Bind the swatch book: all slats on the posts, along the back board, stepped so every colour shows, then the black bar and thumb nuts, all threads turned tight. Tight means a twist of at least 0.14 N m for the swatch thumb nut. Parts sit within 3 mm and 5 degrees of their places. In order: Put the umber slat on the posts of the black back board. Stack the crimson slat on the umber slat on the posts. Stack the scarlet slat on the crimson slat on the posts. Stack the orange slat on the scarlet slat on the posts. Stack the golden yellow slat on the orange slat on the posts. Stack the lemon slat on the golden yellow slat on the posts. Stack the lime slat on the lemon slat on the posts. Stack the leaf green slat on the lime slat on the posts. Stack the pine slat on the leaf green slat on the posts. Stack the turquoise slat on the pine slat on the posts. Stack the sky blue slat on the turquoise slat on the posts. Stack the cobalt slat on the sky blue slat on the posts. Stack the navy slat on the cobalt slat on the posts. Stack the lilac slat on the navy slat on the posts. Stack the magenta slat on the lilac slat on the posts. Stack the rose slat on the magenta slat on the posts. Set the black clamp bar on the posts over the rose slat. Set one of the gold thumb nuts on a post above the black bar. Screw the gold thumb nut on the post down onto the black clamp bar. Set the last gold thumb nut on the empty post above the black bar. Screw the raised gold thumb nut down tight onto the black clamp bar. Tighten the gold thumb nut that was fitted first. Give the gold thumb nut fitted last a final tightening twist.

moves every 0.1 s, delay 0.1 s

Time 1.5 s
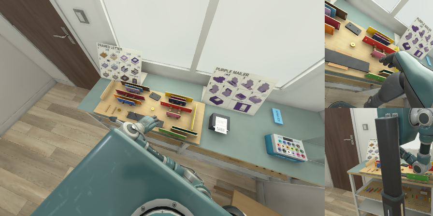C560 R479644301500600500556500583096t515488623i521606624m504606625r487607622l472604602e525631236 E534561

hold
B500503503
B499510512
R499500500 B498520523
B497530535
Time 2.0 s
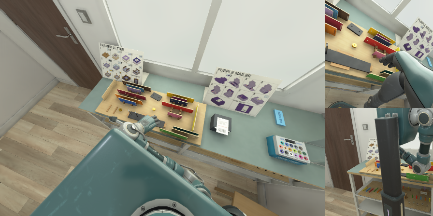C560 R478644301500600500556500583096t515488623i521606624m504606625r487607622l472604602e525631236 E534561

B496539545
B495547554
B495552560
B494556565
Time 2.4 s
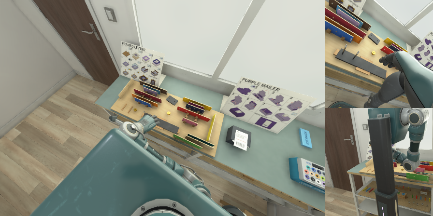C560 R478644301500600500556500583096t515488623i521606624m504606625r487607622l472604602e527631234 E534561

B493557567
B492557567
B493555565
B493552561
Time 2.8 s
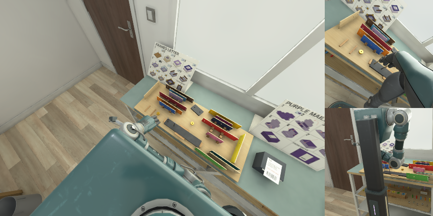C560 R479644301500600500556500583096t515488623i521606624m504606625r487607622l472604602e528631233 E534561

B494547555
B496541547
B497532538
B498523528
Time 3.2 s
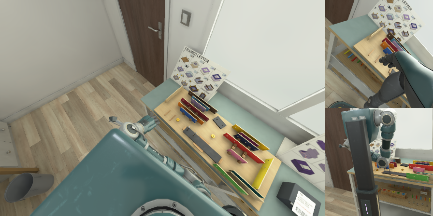C560 R479644301500600500556500583096t515488623i521606624m504606625r487607622l472604602e528631234 E534561

B499513516
hold
hold
hold
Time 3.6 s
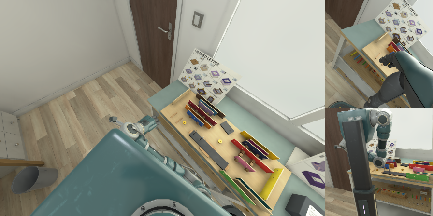C560 R479644301500600500556500583096t515488623i521606624m504606625r487607622l472604602e526631236 E534561

hold
hold
hold
hold
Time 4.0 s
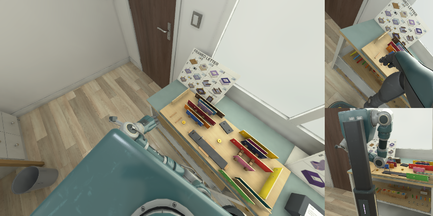C560 R479644301500600500556500583096t515488623i521606624m504606625r487607622l472604602e525631236 E534561

hold
hold
R500503499
R500509499e500509500
R500517500e500518501
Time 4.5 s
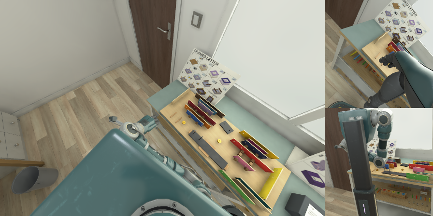C560 R479644301500600500556500583096t515488623i521606624m504606625r487607622l472604602e526631236 E534561

R500523500e500523500
R499526500e501523498
R499526499e501522498
R500522499e500521499
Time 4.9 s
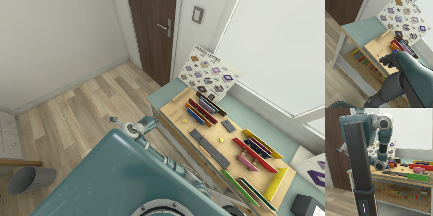C560 R479645301500600500556500583096t515488623i521606624m504606625r487607622l472604602e526631236 E534561

R500520499e500521500
R500520500e500521500
R500521500e500521500
R500521500e500521500
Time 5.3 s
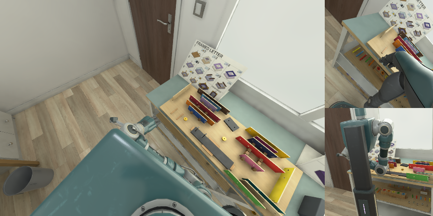C560 R479646301500600500556500583096t515488623i521606624m504606625r487607622l472604602e526631236 E534561

R499520499e500521501
R499517499e499521502
R500511499e498518503
R500505500
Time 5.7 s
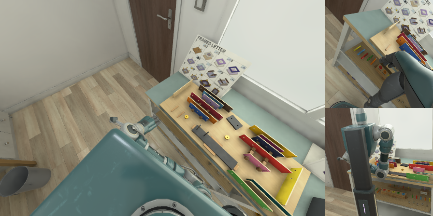C560 R479645301500600500556500583096t515488623i521606624m504606625r487607622l472604602e526631236 E534561

hold
hold
hold
hold
